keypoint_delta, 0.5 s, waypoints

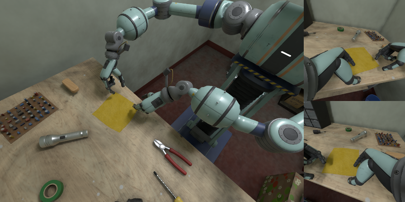R -115 537 423, 40 88 -26, -70 11 -71, 26, tips 15 18 125, 15 75 126, 6 44 74, -10 40 66. L -8 536 354, -45 73 51, 64 -13 76, 26, tips 15 -18 124, 15 -75 125, 6 -43 74, -10 -41 66. Camera 583, 8 83 56, 100 -9 0

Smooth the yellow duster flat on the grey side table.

R500502499503499503497500497t500500500i500500500m499500499r500500500 L499502501502500503497501496t500500500i500500500m500500499r500500500
